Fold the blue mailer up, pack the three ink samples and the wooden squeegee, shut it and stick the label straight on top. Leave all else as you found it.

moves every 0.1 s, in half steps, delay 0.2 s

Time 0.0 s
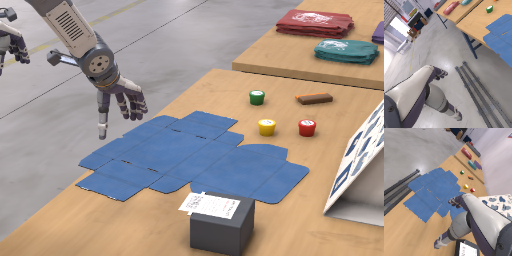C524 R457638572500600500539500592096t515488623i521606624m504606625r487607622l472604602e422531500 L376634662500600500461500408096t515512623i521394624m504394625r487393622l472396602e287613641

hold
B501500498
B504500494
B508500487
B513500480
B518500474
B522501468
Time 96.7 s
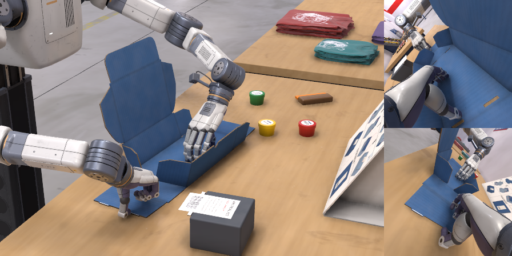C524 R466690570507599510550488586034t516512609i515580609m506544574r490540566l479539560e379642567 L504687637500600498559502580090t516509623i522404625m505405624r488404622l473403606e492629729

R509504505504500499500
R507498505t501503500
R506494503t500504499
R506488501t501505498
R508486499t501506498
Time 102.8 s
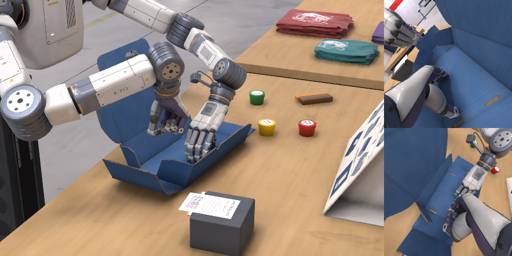C524 R476660602465592482548534581000t517540607i519552608m506544574r490540566l479539560e409630569 L504686636500600498559502581085t516504624i521405625m504404625r488404622l473403606e493629729

R476504469510498485500t501502499m500500497r500500497l501500497
R464512442519496473500m500500497r500500497l500500498
R461518433522496469500m500500497r500501498l500501498
R469520448519498473500t500501499i500498499
R484514472510498485500t500496501i500504500m500500501r500500501l500500501
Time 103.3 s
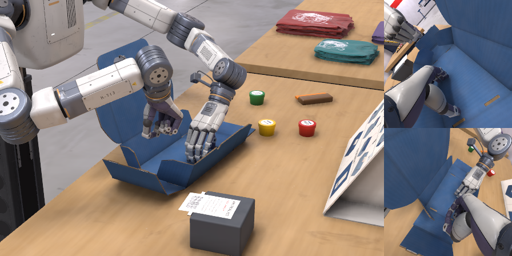C524 R471662595477597489550521584000t518540606i519551607m507544570r490540562l479539556e394632563 L505686636500600498559501581084t516504624i521405625m504404625r488404622l473403606e493629729

R497506490t499489502i498514501r500499503l500499502
Rt500487500i498518500m499501503l500499504
Rt500489499i498514500m500500502r500500502l500500502
Rt500493499m500500502r500500502l501500502
Rm500499502
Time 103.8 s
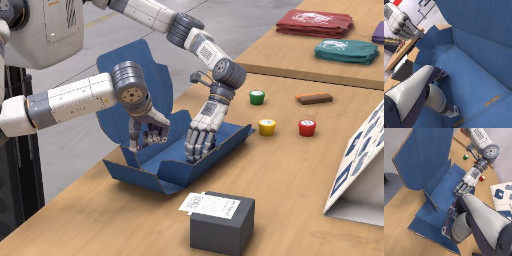C524 R469664590487599495550511586012t517529607i518566608m506544571r490540564l478539559e388632562 L505686636500600498559501581084t515504624i521405625m504404625r488404622l473403606e493629729

hold
R502498500
R502486500m500500501
R500472498502500498500
R497458492507500493500
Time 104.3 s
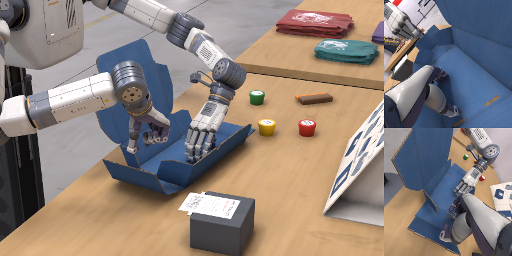C524 R469662590486599495550511586018t517524606i517570607m506543574r490540566l479539560e388632562 L505686636500600498559501581084t515504624i521405625m504404625r488404622l473403606e493629729

R490452483517502488500
R482460468533502475500
R474474455544502466500
R471480445551502459500
R471482447549502461500
